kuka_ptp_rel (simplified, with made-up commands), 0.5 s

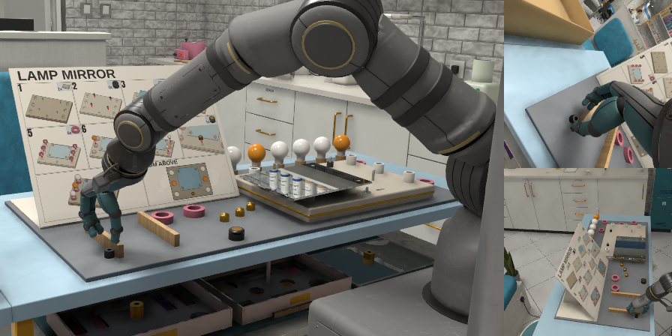R joints -66 46 -38 87 9 22 18, 526 305 891, 4 -14 -99, 96 28 0, 33, tips 13 16 104, 20 61 105, 5 63 105. Torso joints 538. Base. Camera -365 647 1234, 80 -55 -24, -56 -83 4

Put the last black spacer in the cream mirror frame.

PTP_REL {A1 0.90, A2 1.93, A3 1.05, A4 0.33, A5 0.40, A6 -2.33, A7 0.21}
GRIP(19.6)
SET_thumb({thumb_x -0.8, thumb_y 5.5, thumb_z 0.1})
SET_index({index_x 0.0, index_y -6.3, index_z 0.4})
SET_middle({middle_x -0.1, middle_y -7.0, middle_z 0.0})
